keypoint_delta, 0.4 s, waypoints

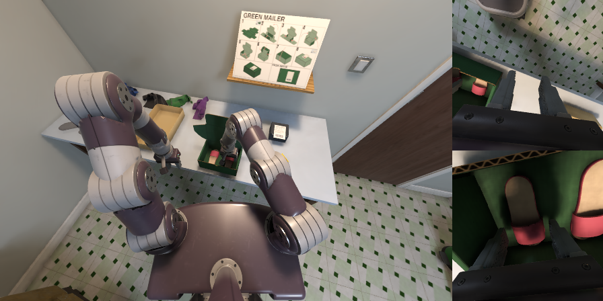R 22 828 478, 5 99 14, -97 2 26, 69. L -250 654 333, 1 100 1, -100 1 1, 40. Base. Head 0 57. Camera 1648, 0 84 54, 100 0 0

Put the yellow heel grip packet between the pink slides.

R499415498515494490516507490 L500500500 B500500500 E501500
